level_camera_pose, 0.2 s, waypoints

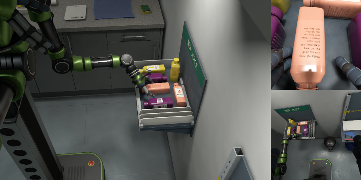R -234 386 590, 61 75 26, 20 17 -97, 126, tips 0 -75 146, 12 74 147, -12 74 147. L 95 1136 1072, 65 76 4, 7 0 -100, 73, tips 0 43 146, 12 -47 147, -12 -47 147. Base. Camera 2090, 0 73 69, 100 0 0
R441596398561575526520517403126t500500500i500500500m500500500 L524784518565576504507500400073t500500500i500500500m500500500 B500500500

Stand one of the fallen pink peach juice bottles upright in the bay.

R441596397561575526520517403126 L524784518564576504507500400068t500488500i500496500m500496500
